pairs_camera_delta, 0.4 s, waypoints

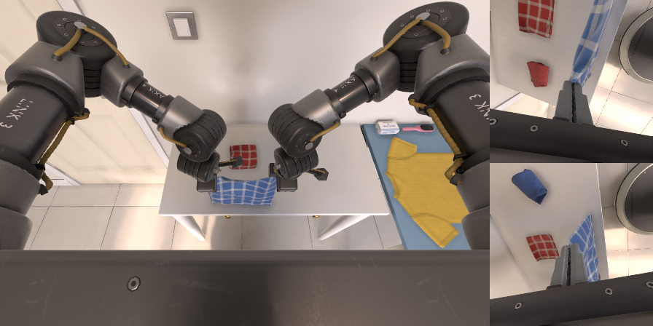R 109 44 662, 0 26 97, 0 97 -26, 2. L -100 44 676, 0 22 98, -1 98 -22, 2. Base. Head 0 60. Camera 1621, 0 -50 -87

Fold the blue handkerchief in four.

R: position x=+0 y=-6 z=+31 rotation rx=-3.3 ry=+0.1 rz=+0.0 grip=-2 | L: position x=-2 y=+11 z=+27 rotation rx=-4.5 ry=-0.1 rz=+0.0 grip=-2 | base forward=+0 left=+0 turn_left=+0.0
